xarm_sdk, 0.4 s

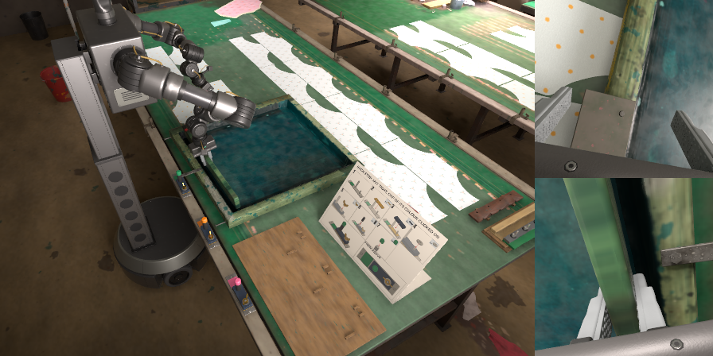R 279 -219 817, 11 1 -99, -99 -6 -11, 22. L 465 123 903, 50 -16 -85, 4 -98 21, 106. Base. Camera -54 -1485 1960, 32 64 -70, 89 -46 -1
right.set_servo_cartesian([278.9, -218.6, 816.8, -173.4, 0.0, -86.8])
right.set_gripper_position(169)
left.set_servo_cartesian([465.1, 122.5, 903.2, 166.2, -29.1, 9.0])
left.set_gripper_position(821)
base.move(0.0, 0.0, 0.0)

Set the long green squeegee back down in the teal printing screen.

right.set_servo_cartesian([261.3, -219.4, 811.2, -183.4, 0.3, -86.6])
right.set_gripper_position(0)
left.set_servo_cartesian([464.9, 121.9, 903.3, 166.3, -29.2, 8.9])
base.move(-0.1, 0.0, 0.0)
